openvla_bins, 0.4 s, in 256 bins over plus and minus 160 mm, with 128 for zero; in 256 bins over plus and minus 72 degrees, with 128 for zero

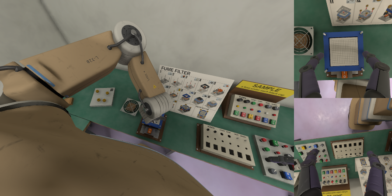R 441 208 266, 0 57 82, -88 -39 27, 126, tips 0 -74 146, 0 74 147. L 38 110 595, 12 24 96, 95 25 -19, 104, tips 0 61 146, 0 -60 147. Base. Head 28 55. Camera 650, 0 -57 -82

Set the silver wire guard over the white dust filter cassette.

128 128 128 128 128 128 255 128 128 128 128 128 128 126 123 122 128 128 128 213 128 128 128 128 128 128 128 128 128 128 128
